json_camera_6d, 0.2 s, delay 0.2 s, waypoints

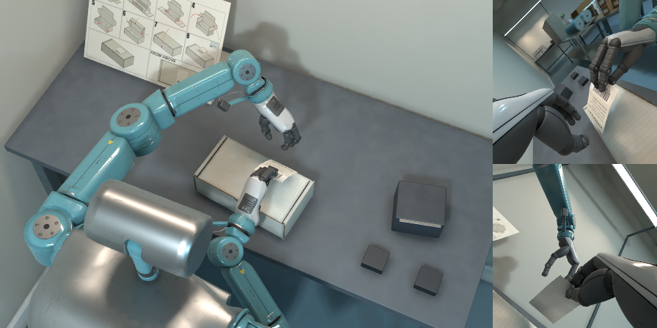R 55 27 1718, 47 -40 79, 23 -81 -55, 0, tips 16 44 124, 22 53 125, 6 53 126. L 75 -59 1767, 1 53 85, -84 -45 29, 30, tips 15 -25 124, 21 -70 126, 4 -70 125. Base. Camera 2454, -1 -52 -85
{"right": {"position": [0.055, 0.027, 1.718], "rotation": [-0.854, -0.436, 0.285, 0.229, -0.805, -0.547], "gripper": 0.000, "thumb": [0.016, 0.044, 0.124], "index": [0.022, 0.053, 0.125], "middle": [0.006, 0.053, 0.126]}, "left": {"position": [0.075, -0.059, 1.767], "rotation": [-0.540, 0.719, -0.437, -0.842, -0.455, 0.291], "gripper": 0.030, "thumb": [0.015, -0.025, 0.124], "index": [0.021, -0.070, 0.126], "middle": [0.004, -0.070, 0.125]}, "base": [0.000, 0.000, 0.000]}

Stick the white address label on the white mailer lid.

{"right": {"position": [0.017, 0.024, 1.736], "rotation": [-0.836, -0.460, 0.299, 0.242, -0.799, -0.550], "gripper": 0.001, "thumb": [0.019, 0.072, 0.109], "index": [0.019, 0.034, 0.115], "middle": [0.004, 0.042, 0.120]}, "left": {"position": [0.075, -0.059, 1.766], "rotation": [-0.540, 0.720, -0.437, -0.842, -0.454, 0.292], "gripper": 0.030, "thumb": [0.015, -0.024, 0.124], "index": [0.021, -0.069, 0.126], "middle": [0.004, -0.070, 0.125]}, "base": [0.000, 0.000, 0.000]}
